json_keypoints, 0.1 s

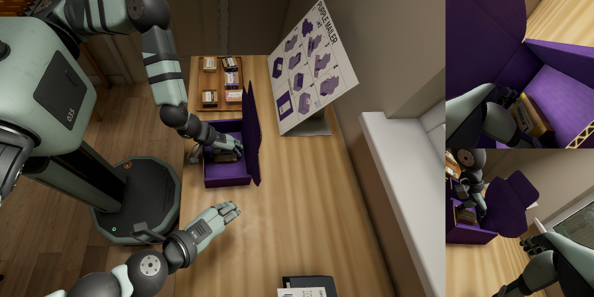R 484 -275 946, 25 20 -95, 73 61 32, 81, tips 12 -10 103, 18 90 104, 3 90 105, -11 90 102. L 513 -35 805, 3 1 -100, -100 -7 -3, 81, tips 12 10 103, 18 -89 104, 3 -89 106, -11 -90 102. Base. Camera 501 -372 1476, 0 48 -88, 100 -1 0
{"right": {"points": [454.6, -299.2, 1060.1, 447.8, -305.4, 930.3, 520.8, -244.1, 962.6], "thumb": [12.3, -10.5, 103.2], "index": [18.1, 89.6, 104.1], "middle": [3.1, 89.7, 105.4], "ring": [-10.8, 90.5, 102.4]}, "left": {"points": [509.5, -35.2, 925.3, 463.0, -38.2, 803.9, 563.2, -30.9, 806.9], "thumb": [12.3, 10.4, 103.2], "index": [18.0, -89.2, 104.2], "middle": [3.4, -89.3, 105.6], "ring": [-11.1, -89.8, 102.0]}, "base": [0.0, 0.0, 0.000]}

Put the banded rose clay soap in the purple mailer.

{"right": {"points": [454.5, -299.2, 1060.2, 447.7, -305.4, 930.4, 520.7, -244.2, 962.6], "thumb": [12.4, -10.5, 103.4], "index": [18.0, 89.6, 104.3], "middle": [3.1, 90.0, 105.4], "ring": [-10.8, 90.4, 102.5]}, "left": {"points": [508.5, -35.3, 943.5, 462.0, -38.4, 822.0, 562.3, -31.0, 825.1], "thumb": [12.2, 10.5, 103.2], "index": [17.9, -89.5, 104.4], "middle": [3.5, -89.0, 105.5], "ring": [-11.0, -89.9, 102.0]}, "base": [0.1, 0.0, 0.000]}
